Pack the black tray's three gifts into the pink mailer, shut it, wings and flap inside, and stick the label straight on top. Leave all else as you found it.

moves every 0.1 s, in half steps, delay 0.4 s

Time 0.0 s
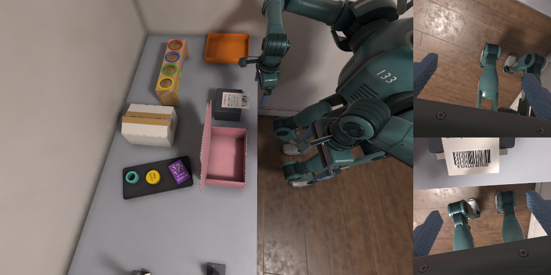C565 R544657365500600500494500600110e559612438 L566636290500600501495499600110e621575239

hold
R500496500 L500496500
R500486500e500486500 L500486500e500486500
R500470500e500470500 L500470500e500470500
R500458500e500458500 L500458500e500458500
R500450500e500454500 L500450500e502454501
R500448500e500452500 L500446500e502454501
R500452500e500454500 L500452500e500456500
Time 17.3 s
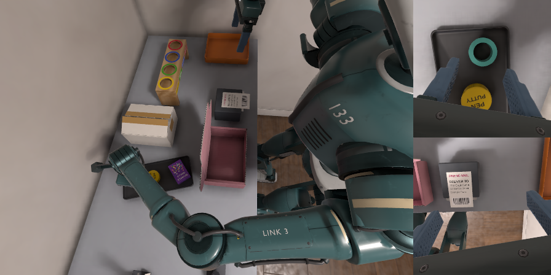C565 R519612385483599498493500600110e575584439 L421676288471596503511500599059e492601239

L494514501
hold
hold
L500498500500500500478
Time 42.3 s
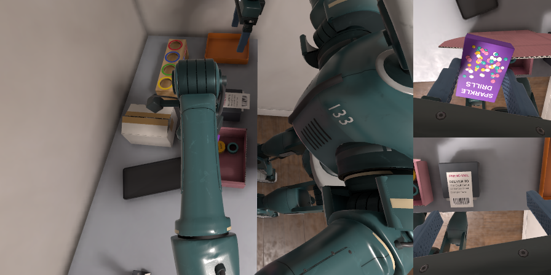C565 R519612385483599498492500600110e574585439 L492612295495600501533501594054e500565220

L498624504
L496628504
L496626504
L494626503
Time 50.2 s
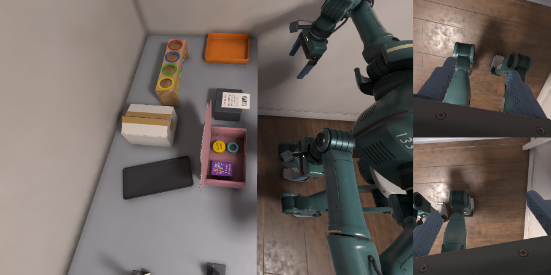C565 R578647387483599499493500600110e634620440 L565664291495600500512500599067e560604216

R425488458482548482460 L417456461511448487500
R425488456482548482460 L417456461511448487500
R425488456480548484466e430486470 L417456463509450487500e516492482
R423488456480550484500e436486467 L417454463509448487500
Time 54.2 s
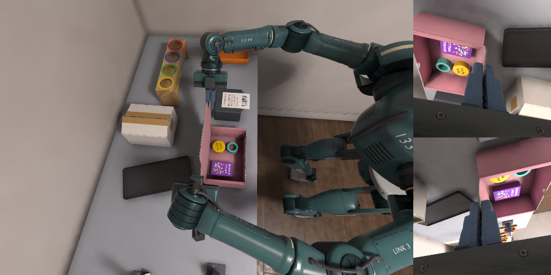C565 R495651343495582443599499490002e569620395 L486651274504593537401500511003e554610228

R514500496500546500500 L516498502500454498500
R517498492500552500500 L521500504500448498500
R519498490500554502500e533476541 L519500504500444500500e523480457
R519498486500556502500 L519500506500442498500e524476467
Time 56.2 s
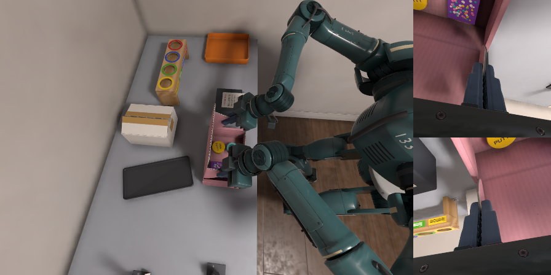C565 R507653330431572511484499401002e572604395 L501652283448585503494500400002e564593216

R514524500506498536500 L516524496504502536514
R508516499504498522500 L510514499504502522500
hold
hold
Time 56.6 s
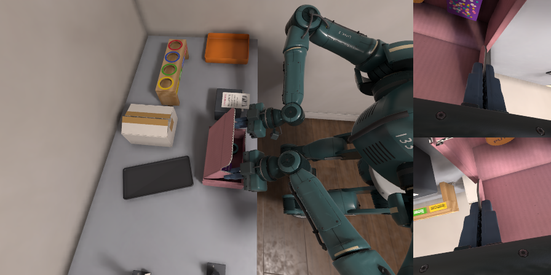C565 R512659330412547513484497401002e571607393 L507658283424565506495502400002e566593212

R500500500 L502498500
L514490498e506488499
L527480493498502498500
L532470476492510497500
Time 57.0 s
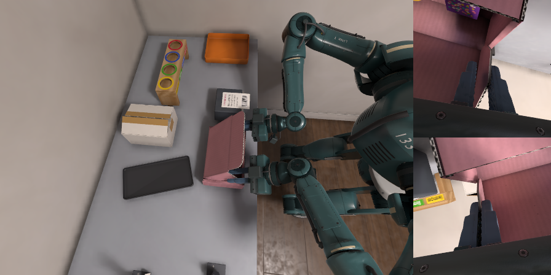C565 R513661330407534513486497401002e569612392 L508661282416554508493503400017e565599211

R500500500 L525466457487518491500
L509466439480528486500e574506411
L494468432474536483500e576532407
L480466448472542483500
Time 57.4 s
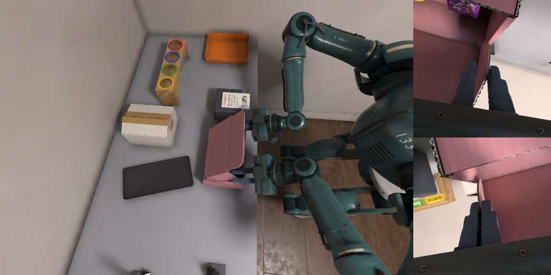C565 R514661330407535512486497401002e569612392 L512658281417555508491502400016e566596210

L473460473472544483500
L468456498472544481500
L465456512472542481500
L464454518472542481500
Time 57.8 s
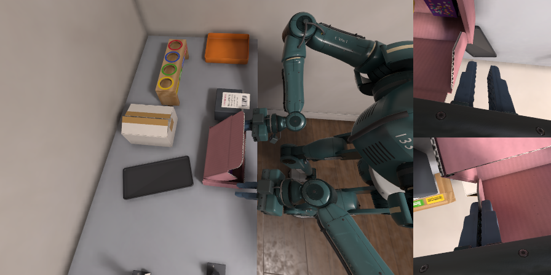C565 R514661330407535512486497401002e569612392 L514651268426565517469490405016e580598193

L464454516472542483500
L464454516474544483500
L466456516474544481540
L470460523474544481540
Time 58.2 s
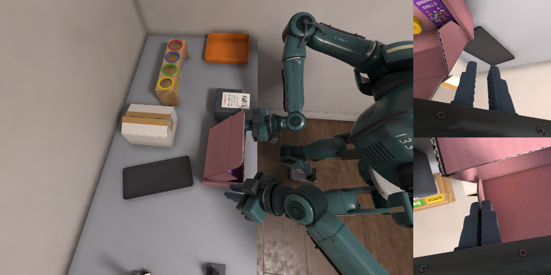C565 R514661330407535512486497401002e569612392 L506641268442578523440479423016e583593193

L476466535474542483540
L490480557472542483539
L505494578472542483500
L514504591474542483500
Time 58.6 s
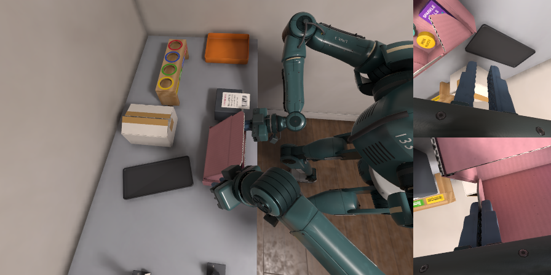C565 R514661330407535513486497401002e569612392 L498631271461589523416476451021e574589205

L519506596474540485500
L523514598478536486500
L525518598483530488500
L523522580489516493500e497506583
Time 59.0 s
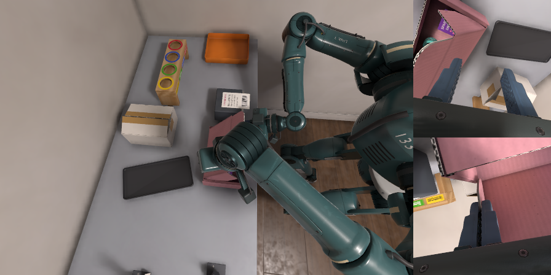C565 R514661330407535513486497401002e569612392 L497627285480597513403482484057e564586225

L523522558
L523520528
L527520507
L526520497
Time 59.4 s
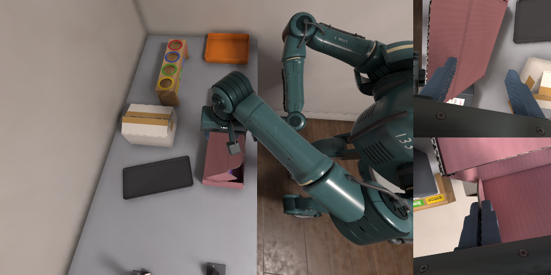C565 R514661330407535513486497401002e569612392 L502630306492600502401492511064e559588251

L526526497
L522534498
R498498502500502498500 L518540498
L518544498
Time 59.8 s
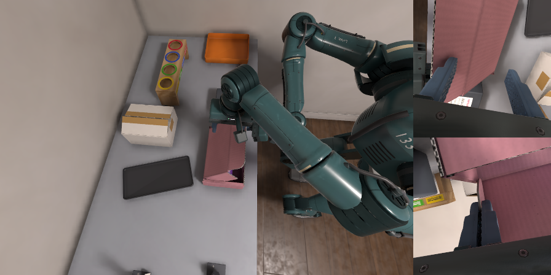C565 R514661329407534512486497401002e569612391 L507634311491600501401491511063e559587254

L518546498
R496498502 L510544497
L500544498498502500490
L494538499
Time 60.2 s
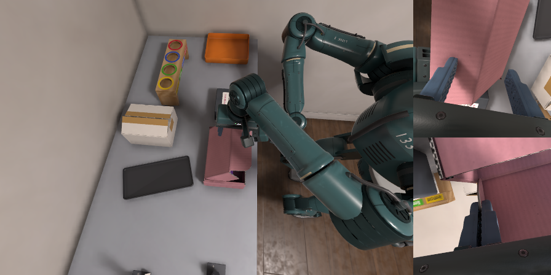C565 R514662330406533512486497401002e569612391 L511641311491600501401491510063e559587249

L492532499500500500489
L490524499
L492526499
L494524499
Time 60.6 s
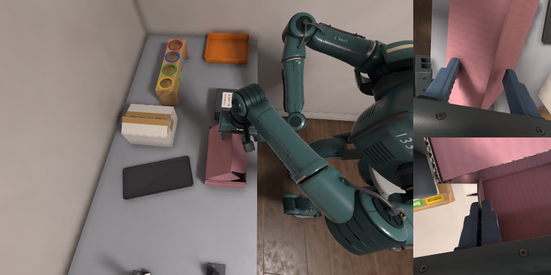C565 R514662330407534512486496401002e569612392 L512649311491600501401491511054e558590247

hold
hold
hold
R498496498500500500512
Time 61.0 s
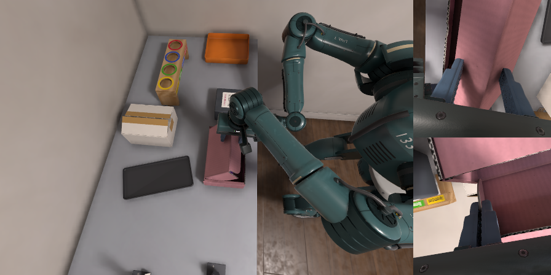C565 R514662330407535513485497401002e569612392 L511651311490600502401490511048e557591247

hold
hold
R500498496
R509494495500500500500
R525490493e499490494
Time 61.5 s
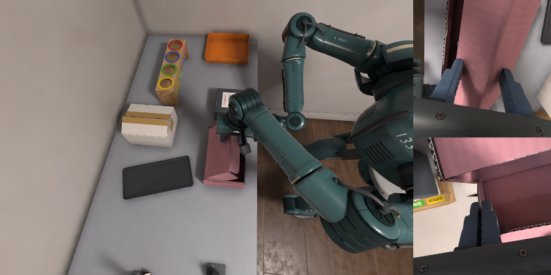C565 R514662330407535513485497401003e569612392 L510651311490600501401490511048e557592248

R540480501e506480503 L500512502500500498497
R552470518
R548470551 L502516500500498504500
R531476591 L504518500501500512500e504486485
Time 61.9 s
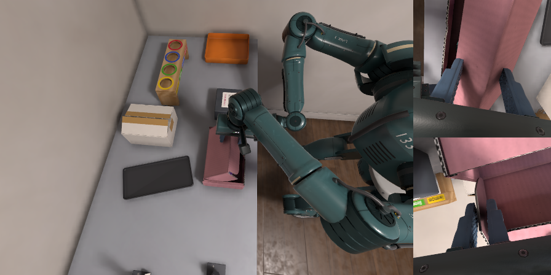C565 R514661330407534513485497401014e569612392 L510651311491600501401491511049e557592248

R519474613502502500540 L505526491501498522500
R517474611504502500540e586484599 L510538485500498532500
R517484579513498494540e572478570 L515538490502498538500
R509492539513496492540e542484533 L511526495501500524500
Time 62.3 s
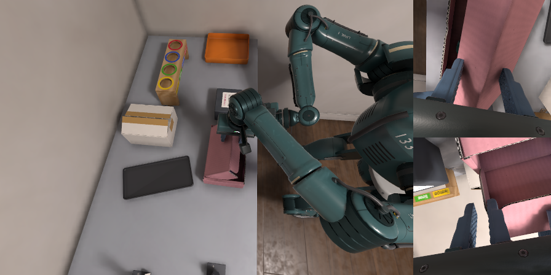C565 R523657334407534512486497401016e572608397 L511652312491600502401491511048e557592248

R503500510507498495533 L504514496499500508500
hold
hold
R500500500 L500500500500500500500
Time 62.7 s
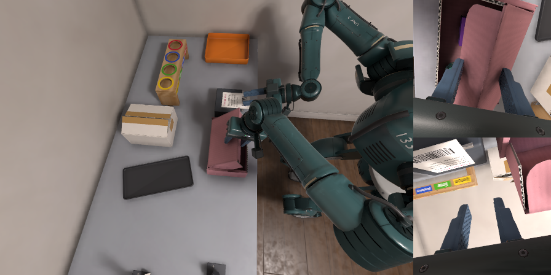C565 R527651355407535512487502401035e588604417 L514657311470595504405470510047e560587242

hold
hold
hold
hold
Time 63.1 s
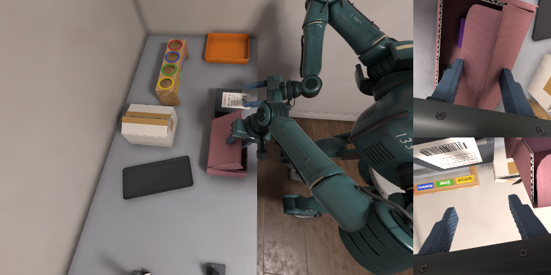C565 R527651356408536512489505401068e590603418 L515658311466594504407466511047e560586241

R500502500502498500500 L500502500
R502504500510496497500 L502506500501500506500
R504506502519492492500 L504512500501500512500
R508510501531486486500 L508516499502500518500
R510514501540482483500e505472491 L508520499502500522500
R512516501544482483500e500466486 L508524499503500524500
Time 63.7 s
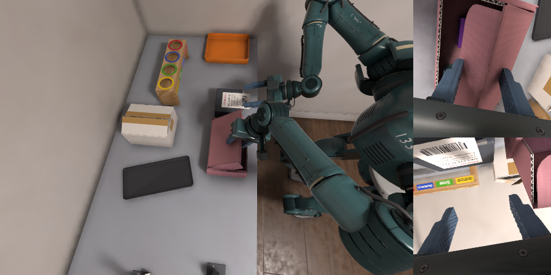C565 R527651356408536512489507401068e590603418 L515658311466594504407465511047e560586241

R512514503546482483500e500466484 L508526499503500526500
R513514505546480481500e502468482 L508526499501500526500
R512516503544480481500e501478490 L508524499502500518508
R512516503544482481500e494484485 L512520499499498494500
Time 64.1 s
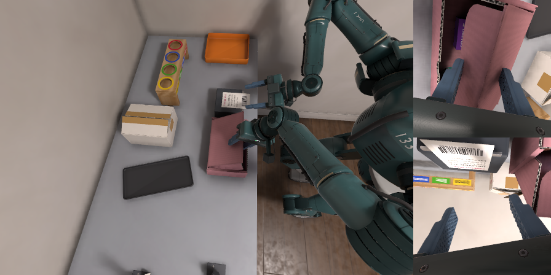C565 R529654356410542512502531405068e591599417 L517661311453588505413452510047e562584241

R512514503546482483500e492490487 L516514498497496470500
R511514505546480483500e493496489 L514506498495498458500
R513514505546480481500e492492487 L512504499497500456497
R513514505546482481500e488496487 L510504499497500456500
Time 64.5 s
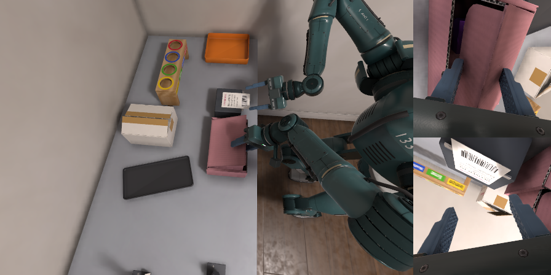C565 R532657357414549515521560422068e591593414 L519666310440580507421440509053e563582244

R512514503544482481500e486496483 L510508499495500456500
R511514505544482481500 L508512499495500458500
R511512505544482483500 L508514499495500458500
R510510503535484486500e490496481 L506516499497502458500
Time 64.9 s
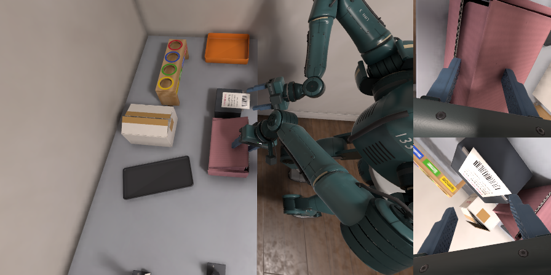C565 R535660358418554521539578451068e589591411 L521667310464593504407463509054e561585242

R506508501525488489500e491510495 L504518500497502460500
R504504502513494494500e494512501 L502518502497500476500
L500518502499500490503
R500500500 L500514500
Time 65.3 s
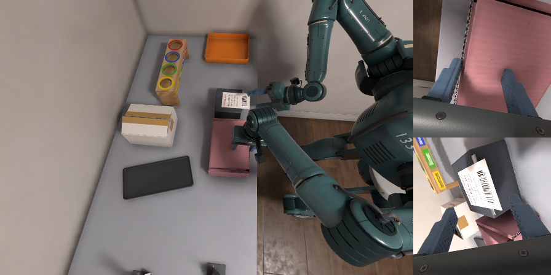C565 R537662359422556528554583484068e586589406 L523669310492600500401492509053e557592243

L500516500
hold
hold
hold
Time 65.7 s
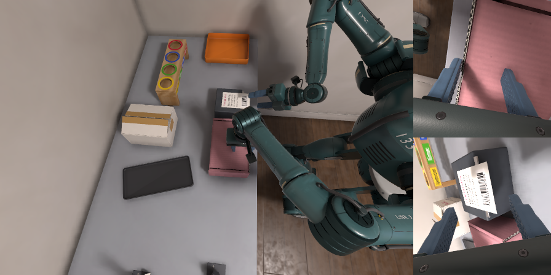C565 R538663359423556529557582494068e585590405 L523671310507600499401507509055e554599246

hold
hold
hold
R496502500
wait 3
R479508510
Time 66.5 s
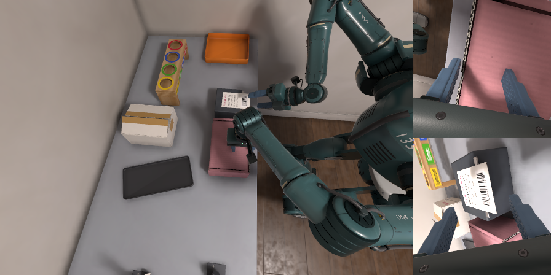C565 R538663359423556529557582494068e585590405 L523671310506600499401506509055e554599246

R462516518
R458516519e500524518
R463510514e501530522
R477504509e502522516
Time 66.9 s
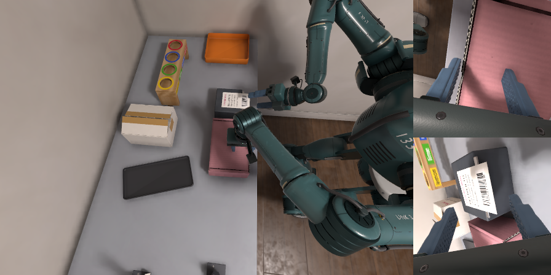C565 R538663359423556529557582494068e585590405 L523671310506600499401506509055e554599246

hold
R498502500
R498502500500500500460
R498502500500500500460
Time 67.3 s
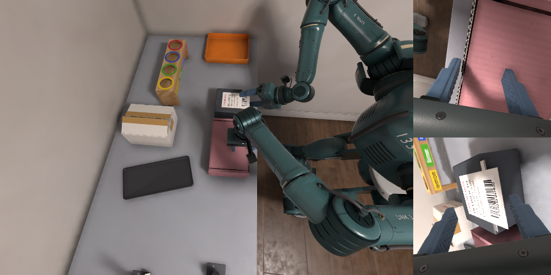C565 R530666363423556529557582493068e585595409 L523671310506600499401506509055e554599246

R498502500500500500460
R498502500500500500460
R498502500500500500460
R498502500500500500462
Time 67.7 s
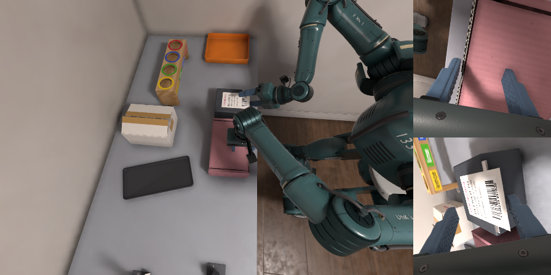C565 R529666363423556529557582494061e585596410 L523671310506600499401506509055e554599246

hold
hold
hold
hold
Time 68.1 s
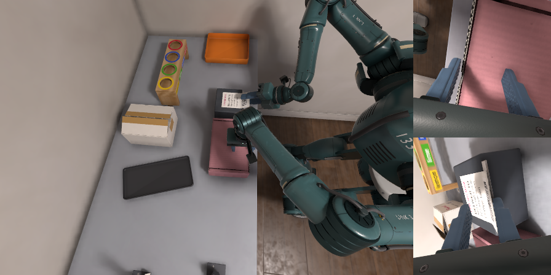C565 R529666363422556529557582494027e585596410 L523671310506600499401506509055e554599246

hold
hold
hold
hold
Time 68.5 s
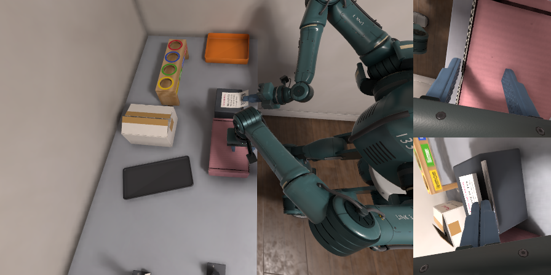C565 R529666363423556529557582494000e585596410 L523671310506600499401506509055e554599246

R500484500501500506500 L500496500
R502464500502500514500 L494478497500500496460
R504438498503500524500 L464468484500500500460
R501422490504500532500 L436470471503500506460
R489440457503500524500e479476458 L417480463503498506460
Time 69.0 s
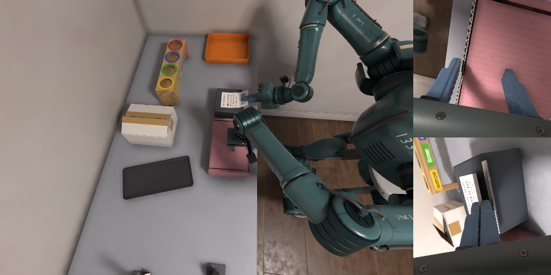C565 R529666363422556529556582494000e585596410 L523671310506600499401506509055e554599246

R479466420501498512500e453480421 L413486462501498506466
R472486393 L428490468501500506500
R471496385500498502500 L449492478501500506500
R470498381 L475496489
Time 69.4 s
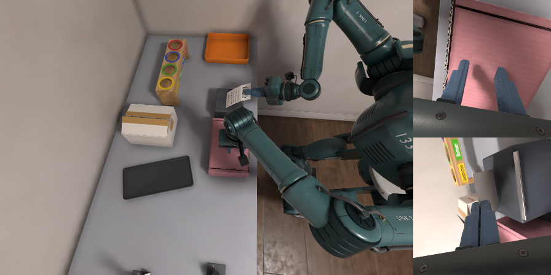C565 R529652361413540530541591495000e587593410 L514666306504600500400504509030e554598245

R470500381500496500500
R473504390
R479514404500496500500 L500500500
R491536439500498496500e483522440
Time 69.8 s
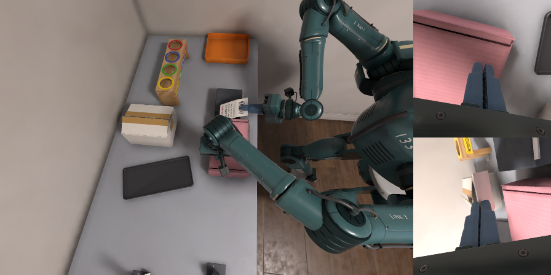C565 R523649338412537529538593496000e576591390 L500663299501600500400501508000e553601247

R505554477499498490500
R516560496498498478500
R520556500496498466500
R516542500496500466500
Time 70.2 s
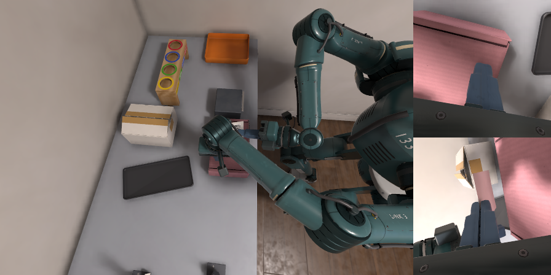C565 R518651316412538528538592497000e568595369 L500663299500600500400500508000e553601247

R508528501497500474500
R502514500
R500504500500500496500
hold
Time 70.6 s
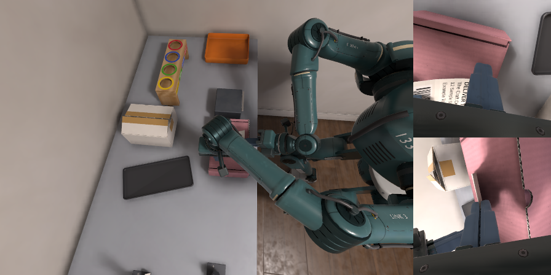C565 R522663315420554527555584496000e566600367 L500663299500600500400500508000e553601247

hold
hold
hold
hold
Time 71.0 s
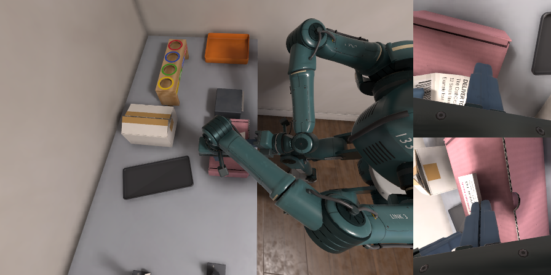C565 R522666315425561526562579495000e566602369 L500663299500600500400500508000e553601247

hold
L512512549
L521526594
L523536592
L512538555
L505528524
R502500500 L503516508
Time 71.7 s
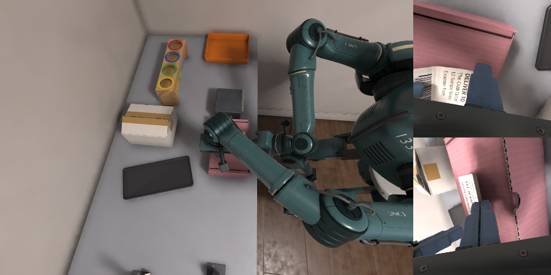C565 R522666314425561526562579495000e566602369 L501665306500600500400500508000e553602249

hold
L500508500
hold
hold
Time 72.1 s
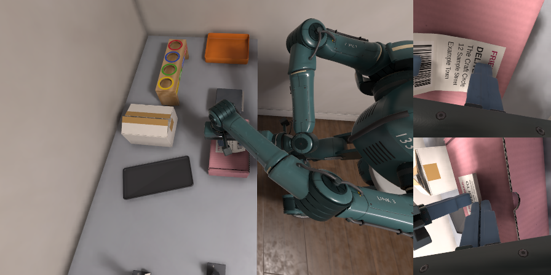C565 R522666315425560526562579495000e566602369 L503671316500600500400500508000e553607260

R500500500500500500510
R500500500500500500509
hold
hold
